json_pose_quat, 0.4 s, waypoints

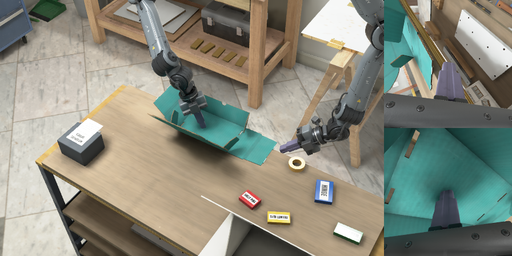R 296 -35 36, -2 38 -93, -73 63 27, 0. L 216 268 7, 46 -72 -52, -3 57 -82, 0. Base. Camera 1332 778 1380, -53 -45 -72, -59 80 -6
{"right": {"position": [0.296, -0.035, 0.036], "rotation": [0.067, -0.393, 0.899, 0.181], "gripper": 0.000}, "left": {"position": [0.216, 0.268, 0.007], "rotation": [0.203, -0.122, 0.863, -0.446], "gripper": 0.000}, "base": [0.000, 0.000, 0.000]}

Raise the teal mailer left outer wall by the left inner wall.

{"right": {"position": [0.295, -0.034, 0.029], "rotation": [0.071, -0.391, 0.900, 0.179]}, "left": {"position": [0.221, 0.237, -0.003], "rotation": [0.194, -0.117, 0.873, -0.433]}}
